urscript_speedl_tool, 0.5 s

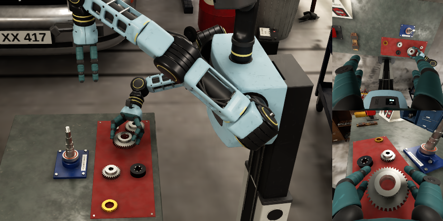R -127 1209 1467, -24 50 -83, -96 0 28, 69, tips 19 -43 131, 19 43 131, -19 52 130, -19 -52 130. L -200 721 1191, 0 100 0, -16 0 99, 112, tips 19 66 131, 19 -66 131, -19 -66 131, -19 66 131. Base. Camera 1278, 2 59 81, 100 -3 0

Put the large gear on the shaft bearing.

speedl(in_tool([0.190, 0.118, 0.014, 0.00, 0.00, 0.00]), a=5) # right
rq_move(97) # right
set_thumb([0.000, 0.000, 0.000]) # right
set_index([0.000, 0.000, 0.000]) # right
set_middle([0.000, 0.000, 0.000]) # right
set_ring([0.000, 0.000, 0.000]) # right
speedl(in_tool([0.001, 0.000, 0.000, 0.00, 0.00, 0.00]), a=5) # left
rq_move(0) # left
set_thumb([0.000, 0.000, 0.000]) # left
set_index([0.000, 0.000, 0.000]) # left
set_middle([0.000, 0.000, 0.000]) # left
set_ring([0.000, 0.000, 0.000]) # left
set_base([0.000, 0.000, 0.000])
